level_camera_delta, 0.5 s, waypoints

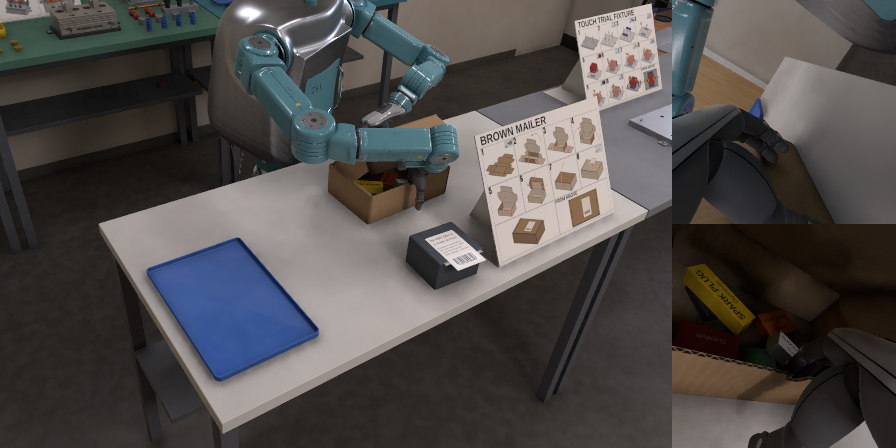R 248 865 1275, 0 100 -7, -7 7 100, 59, tips 15 11 125, 21 84 126, 4 86 125. L 140 840 1436, -8 94 -32, 85 24 48, 73, tips 15 -3 124, 21 -91 125, 4 -91 125. Base. Camera 905, 4 60 80, 100 -6 0

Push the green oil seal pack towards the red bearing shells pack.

R509500507500500500507t500496500i500503500m500501500 L500500500500500500499t500500500i500500500m499501500 B500500500
